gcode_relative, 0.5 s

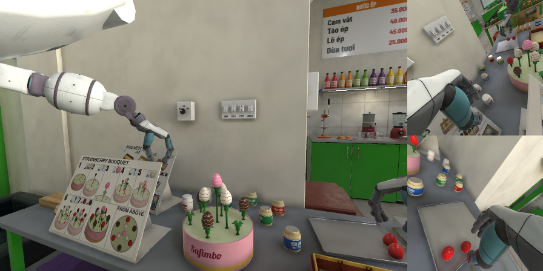R 784 -614 86, 1 0 -100, 79 62 1, 44, tips 21 26 153, 34 90 154, 9 90 154. L 718 188 247, 0 0 -100, -71 70 0, 30, tips 21 -33 153, 34 -84 155, 9 -84 155. Base. Camera 34 -296 417, 92 37 -9, 37 -93 -2

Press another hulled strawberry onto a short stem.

T1 G91 G1 X-0.5 Y4.4 Z-45.4 A0.0 B0.0 C0.0 S43.8
T1 M100 (index) 0.4 -1.2 0.0
T1 M100 (middle) 0.0 -1.0 0.0
T2 G91 G1 X0.0 Y0.0 Z0.0 A0.0 B0.0 C0.0 S30.7
